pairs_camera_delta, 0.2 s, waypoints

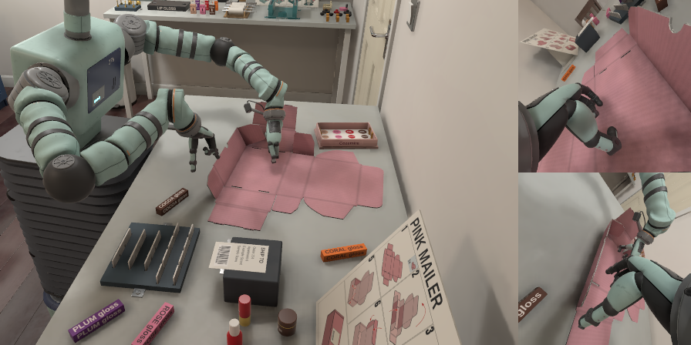R -139 -28 1142, 10 92 38, 57 -37 74, 60, tips 13 -10 103, 13 87 104, 5 37 62. L 37 -43 1315, -2 83 56, -12 -56 82, 29, tips 13 -11 91, 13 -67 91, 5 -37 62. Base. Camera 726, 1 -83 -56

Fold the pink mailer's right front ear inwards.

R: position x=-40 y=+15 z=-16 rotation rx=-4.4 ry=+0.3 rz=-1.7 thumb thumb_x=+0 thumb_y=+1 thumb_z=+0 index index_x=+0 index_y=+2 index_z=+0 middle middle_x=+0 middle_y=+0 middle_z=+1 | L: position x=+0 y=+15 z=+8 rotation rx=+0.0 ry=-0.3 rz=-0.2 thumb thumb_x=+0 thumb_y=+0 thumb_z=+0 index index_x=+0 index_y=+0 index_z=+0 middle middle_x=+0 middle_y=+0 middle_z=+0 | base forward=+0 left=+0 turn_left=+0.0
